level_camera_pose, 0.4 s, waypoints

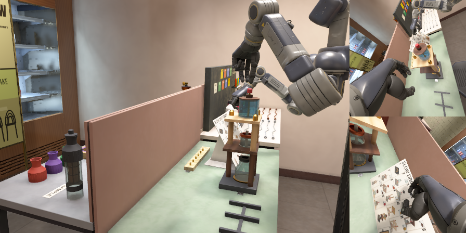R 366 278 1502, 0 100 0, -94 0 -33, 11, tips 18 29 107, 18 65 108, 6 43 74, -10 40 66, -22 39 59. L 258 68 968, 0 100 1, 14 1 -99, 35, tips 15 -22 124, 24 -72 125, 6 -72 125, -10 -40 66, -21 -39 60. Base. Camera 559, 0 21 98, 100 -1 0
R592570625500600500406500467011t500500500i500500500m500500500r500500500l500500500 L565517492500600501514501401035t500500500i500500500m500500500r500500500l500500500 B500500500

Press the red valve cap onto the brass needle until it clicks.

Ri500499500 L562517483500600500529500404035r500500499
